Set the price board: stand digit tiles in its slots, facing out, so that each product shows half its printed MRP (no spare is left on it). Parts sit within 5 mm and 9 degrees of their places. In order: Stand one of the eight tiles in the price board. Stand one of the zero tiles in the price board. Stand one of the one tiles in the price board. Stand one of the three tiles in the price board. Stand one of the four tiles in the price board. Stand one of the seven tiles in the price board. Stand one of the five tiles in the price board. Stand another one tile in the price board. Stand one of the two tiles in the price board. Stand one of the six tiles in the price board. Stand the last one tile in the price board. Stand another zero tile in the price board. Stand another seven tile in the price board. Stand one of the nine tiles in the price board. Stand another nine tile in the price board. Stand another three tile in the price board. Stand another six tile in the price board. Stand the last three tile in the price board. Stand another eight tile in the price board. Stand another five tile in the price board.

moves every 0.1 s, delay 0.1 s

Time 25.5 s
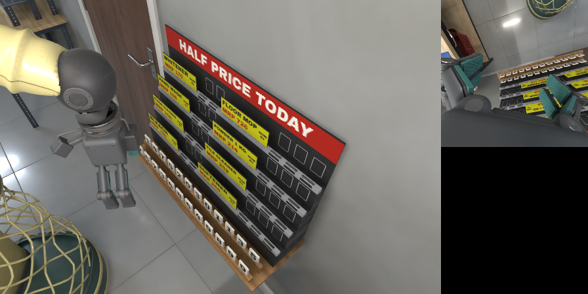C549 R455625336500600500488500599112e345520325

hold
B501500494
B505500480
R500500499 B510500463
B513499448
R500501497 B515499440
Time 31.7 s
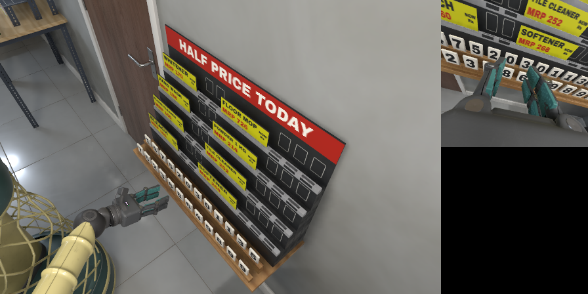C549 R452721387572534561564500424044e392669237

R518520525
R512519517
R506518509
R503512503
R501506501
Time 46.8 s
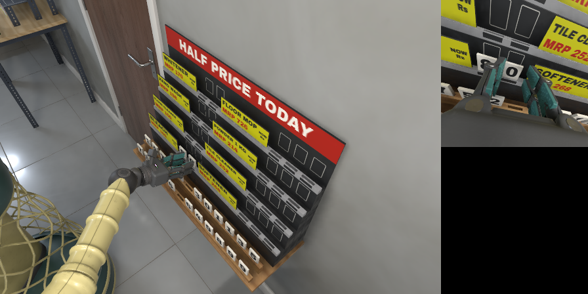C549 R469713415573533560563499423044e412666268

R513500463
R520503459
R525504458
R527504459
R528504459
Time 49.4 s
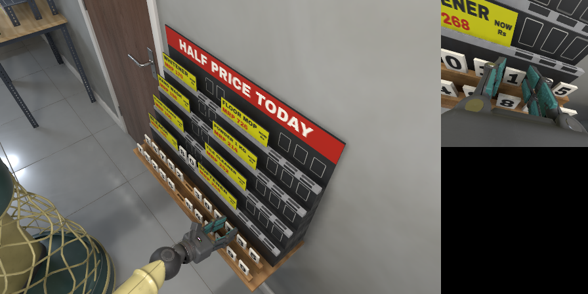C549 R507730361573533560564499423044e393671239

hold
R500500501
R500500501499500500486
hold
R500499500500500500500
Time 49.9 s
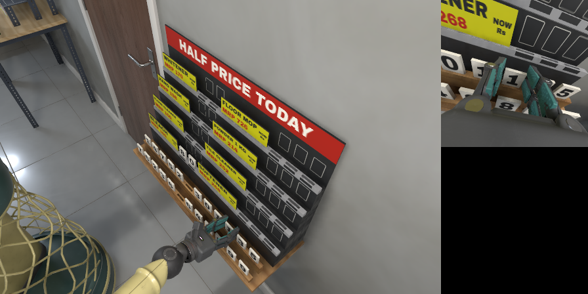C549 R508731362573534560564499423042e394672241

hold
hold
hold
R500499501
R500493500
R500486500
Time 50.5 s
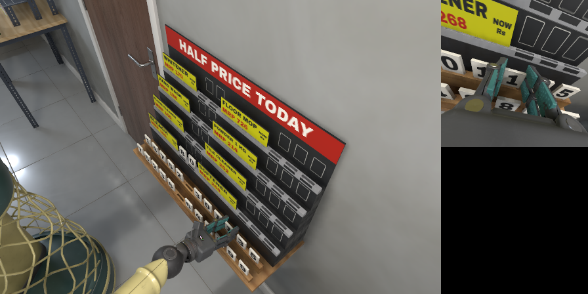C549 R508731362573534560564499423039e394671241

R499476500
R499469500
R499464498503500499500
R499466497506500497500
R504474496508500495500
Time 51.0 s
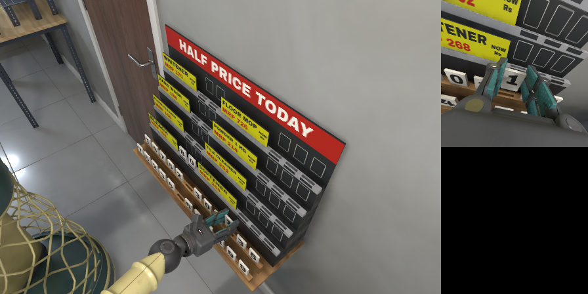C549 R507717361573532560564500423039e395661238

R510482498509500495500
R516492505508500495500
R520499510507500496500
R518503513504500497500
R515503511
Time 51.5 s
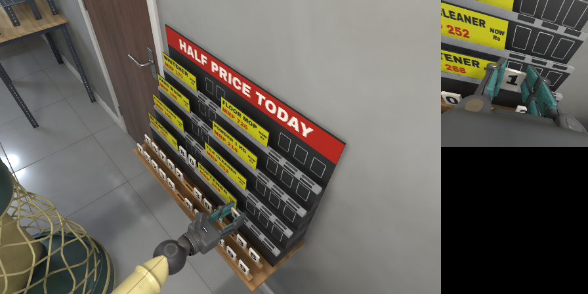C549 R513709362575518564564506424039e392676239

R509502508
R504501504500501500500
R501500502
hold
hold
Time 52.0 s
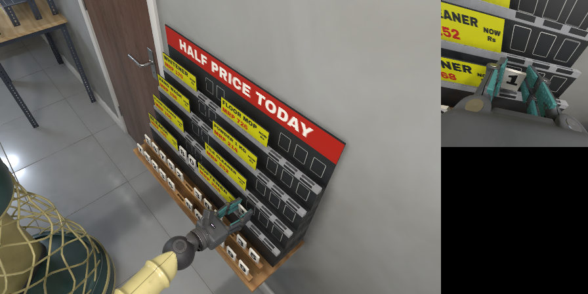C549 R518710365575517563563506423039e394680244

R500500501
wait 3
R500501500
R500503500
R500504501
R500504501
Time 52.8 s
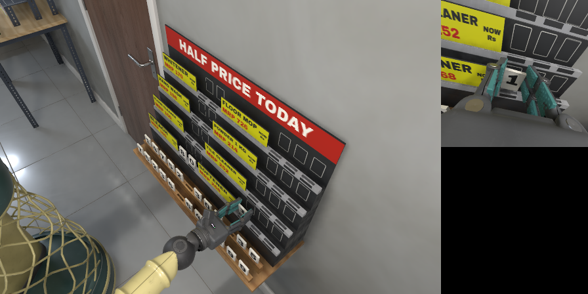C549 R518711366575517564564506423039e394681244

R499504500
R499503498
R499502498
R501502500498500502500
R502503502495500503500
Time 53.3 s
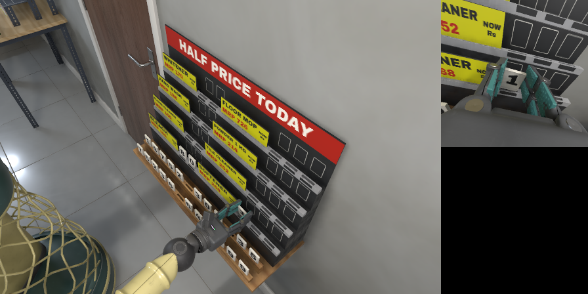C549 R518713365575517564564506423039e393682244

R502504503492500504500
R502504504492499505500e519447506
R502504503492500505500e519447509
R502504502492500504500e515458510
R501503502
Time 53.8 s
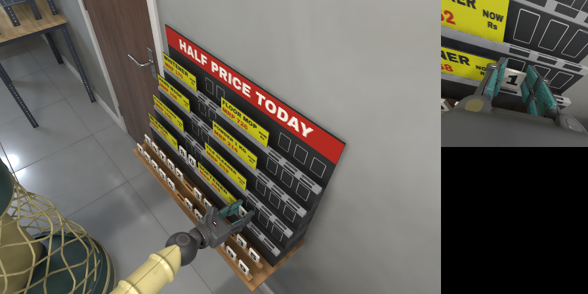C549 R519715367574529561564501423039e401663246

R501502500498500501514
R501501500499500501505
hold
R499500501500500500500
hold
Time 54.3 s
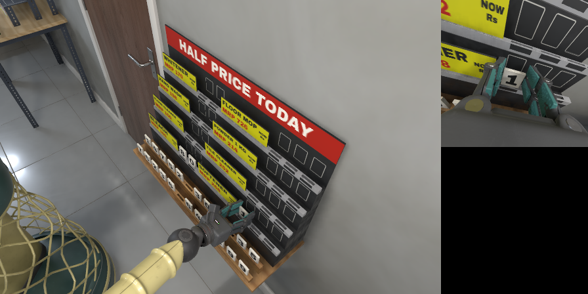C549 R519716367573533560564499423044e403656249

hold
hold
hold
R495498497
R489496492
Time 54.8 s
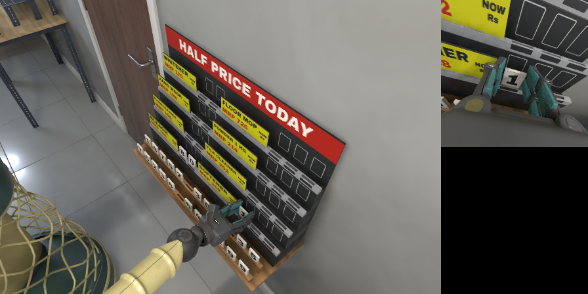C549 R519716367573533560564499423044e403657248

R484494484
R481494479
R486500473
R493508469
R500517470
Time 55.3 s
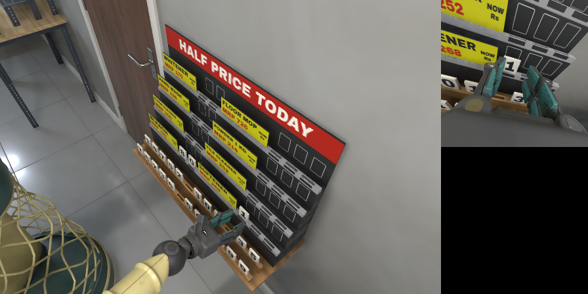C549 R511714356573533560563499423044e396655239

R503522475
R504522485
R502518494
R501512500
R500506501
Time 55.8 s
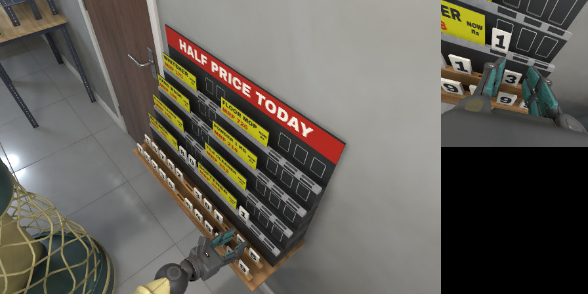C549 R513725347573533560564499423044e391664234

hold
hold
hold
hold
R502503502
R503506503
